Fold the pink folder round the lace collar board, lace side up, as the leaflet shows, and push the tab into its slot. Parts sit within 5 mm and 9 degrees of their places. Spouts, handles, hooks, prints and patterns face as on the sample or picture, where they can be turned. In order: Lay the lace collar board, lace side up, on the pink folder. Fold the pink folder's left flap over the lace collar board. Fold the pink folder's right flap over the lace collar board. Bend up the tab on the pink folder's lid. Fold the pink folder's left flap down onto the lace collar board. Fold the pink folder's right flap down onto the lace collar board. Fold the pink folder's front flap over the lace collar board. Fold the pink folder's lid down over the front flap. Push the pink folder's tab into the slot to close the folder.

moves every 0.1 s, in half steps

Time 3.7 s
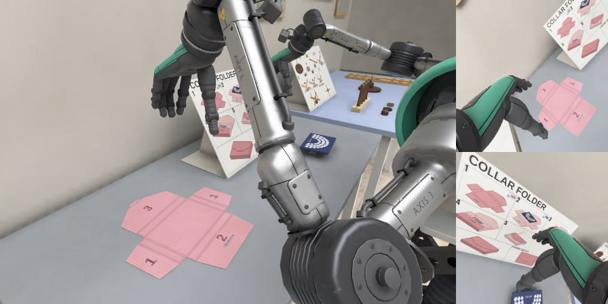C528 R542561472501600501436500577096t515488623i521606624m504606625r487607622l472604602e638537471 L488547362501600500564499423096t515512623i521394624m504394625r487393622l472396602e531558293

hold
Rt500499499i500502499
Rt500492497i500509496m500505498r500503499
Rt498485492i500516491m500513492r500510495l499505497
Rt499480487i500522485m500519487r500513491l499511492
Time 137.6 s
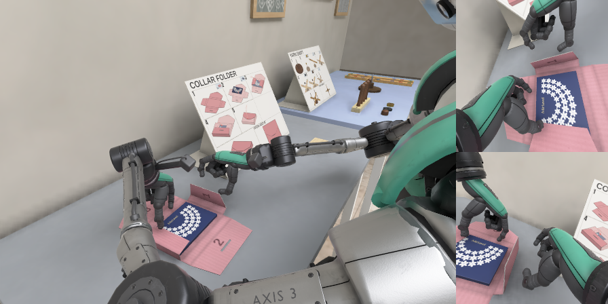C528 R491610405450586496426460555037t515511613i515583614m506544574r490541566l478539560e612586428 L466618382506599487495487401046t513495623i515411624m506457574r490460566l478461559e489571287

R495522487500506500500 L499514498
R493528481
R491522480500502500500
R487514481e487506492
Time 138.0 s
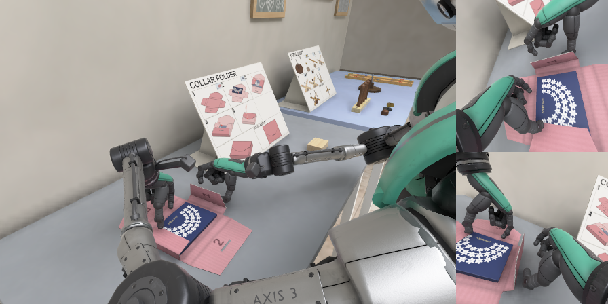C528 R490615402450586497428460557037t515511613i515583614m506544574r490541566l478539560e611589425 L466618382506599487495487401046t513496623i515412624m506457574r490460566l478461559e489571288

R488506485 Li500499500
R490498489502496499500
R491494488506490498500
R491492486509484497500
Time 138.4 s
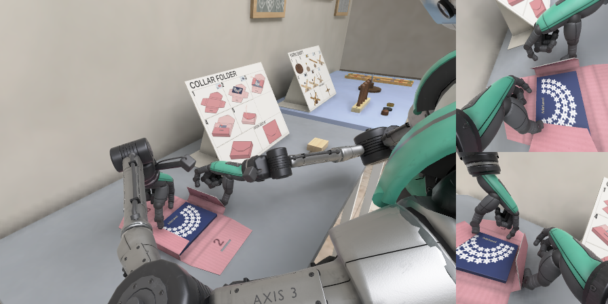C528 R488615399450587497426459553037t514511613i515583614m506544574r490541566l478539560e608589425 L466618382506599487495487401046t513496623i515412624m506457574r490460566l478461559e489571288

R489492487511482494500t501499500
R490492489511482494500
R491494488509482497500
R491496488510482498500t502499500
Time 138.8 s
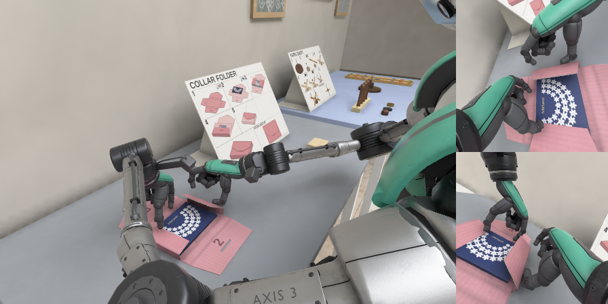C528 R487613396453588498418458539038t514511613i515583614m506544574r490541566l478539560e606586427 L466618382506599487495487401046t513496623i515411624m506457574r490460566l478461559e489571288

R491498488512484498500
R491500486512484498500
R490502484510482498500
R491502486510482498500
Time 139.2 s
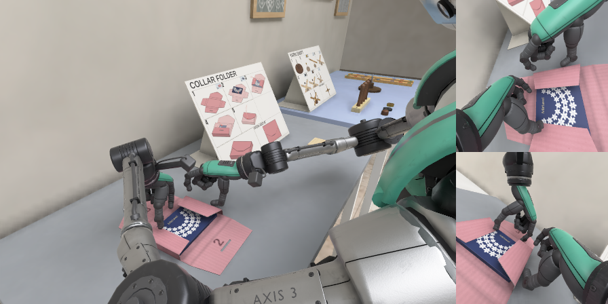C528 R485613394455589500414456525038t515510613i515583614m506544574r490541566l478539560e604584429 L466618382506599487495487401046t513496623i515411624m506457574r490460566l478461559e489571288

R493502486510482498500t502500500 Li499498500
R494496489512482498500
R499486496513478500500e497470522
R501484496513476500500e500466523
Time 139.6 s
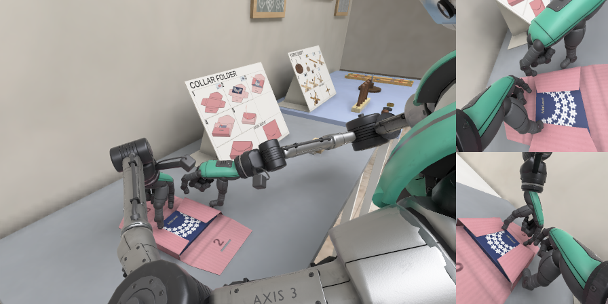C528 R484612391455589501411455508038t516510613i515583614m506544574r490541566l478539560e603580431 L466618382506599487495487401046t512496623i515411624m506457574r490460566l478461559e489571287

R501490485513476502500t500501500e495476515 Lt500499500
R497494474515476501500 Lt500498501
R496498472515476501500 Li500498501
R495498470514476503500t499500500
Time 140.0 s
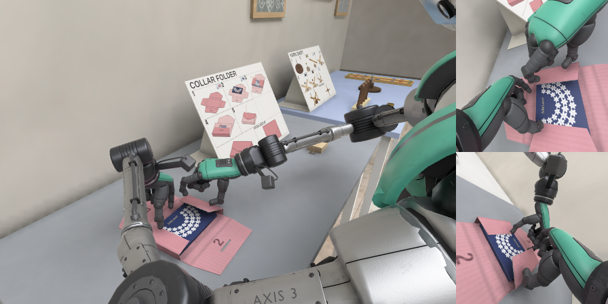C528 R484610387454589503412455487037t516511613i515583614m506544574r490541566l478539560e601575434 L466618382506599487495487401046t512495624i515411624m506457574r490460566l478461559e489571288

R497502467515474505500
R497506463517470505500
R497508463517470507500 Lt499498500
R497506474513476506500 Li500497499
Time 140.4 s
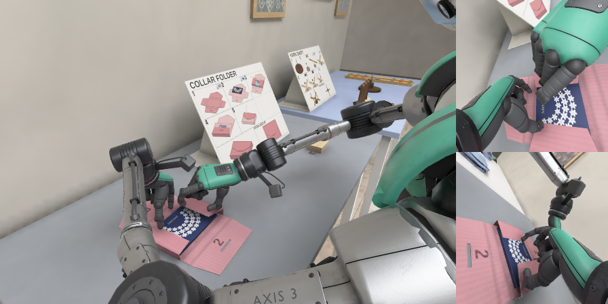C528 R484611379449586504419454463037t515511613i515583614m506544574r490541566l478539560e598573435 L466618382506599487495487401046t513495624i515411625m506457574r490460566l478461559e489571287

R498504488507488502500
hold
hold
Lt499497500
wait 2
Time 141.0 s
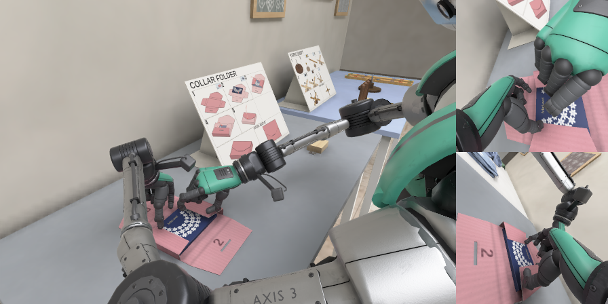C528 R484611378448586504422455458037t515511613i515583614m506544574r490541566l478539560e597572435 L466618382506599486495487401047t513495624i515410624m506457574r490460566l478461559e489571287

L501508496512504498500
L502502493522508496500i500499500
L501498491526510495500t500496500i500501500
L503496490528512494500i500502500
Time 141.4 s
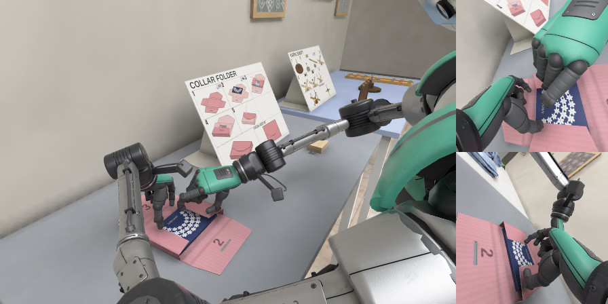C528 R484611378449586504421455458037t515511613i515583614m506544574r490541566l478539560e597572435 L466616382507600497490497400047t512495623i515409624m506457574r490460566l478461559e490573283

L505496490528518494500
L507498491523526494500
L508502493516532492500
L509504497508536493500
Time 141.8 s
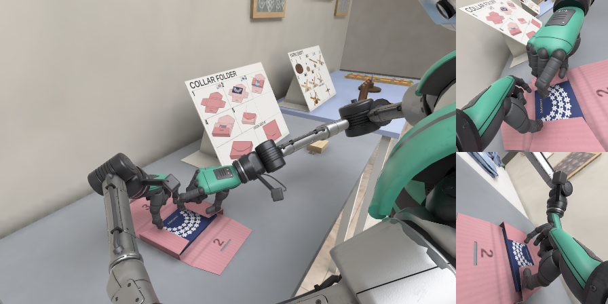C528 R484611378449586504421455458037t515511613i515583614m506544574r490541566l478539560e597572435 L468615380512599510474513404044t513493623i515411624m506457574r490460566l478461559e491575280

L511506496501536497500
L512508498496536501500
L512510498488528507500
L509512501484520510500t500499499
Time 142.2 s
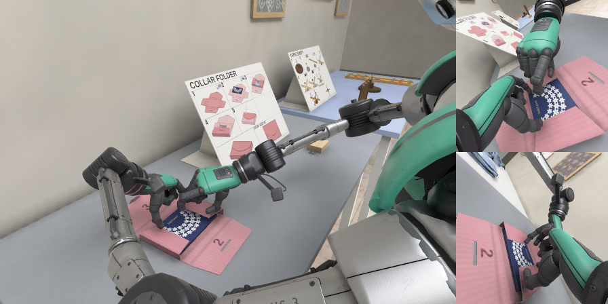C528 R484611378449586504421455458037t515511613i515583614m506544574r490541566l478539560e597572435 L470615380513599502451508413043t512492623i515411624m506457574r490460566l478461559e490573287

L507514502484512510500
L505512502488504507500
L503508501493500505500
Lt502503501
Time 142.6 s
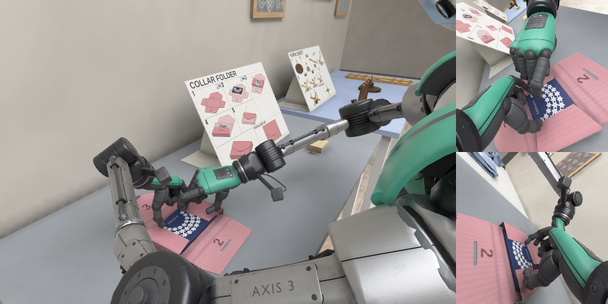C528 R484611378449586504421455458037t515511613i515583614m506544574r490541566l478539560e597572435 L471616380507599493447498415042t512491622i515411623m506457574r490460566l478461559e490571291

Lt502504501
Lt502504501
hold
Lt500501500i501499501
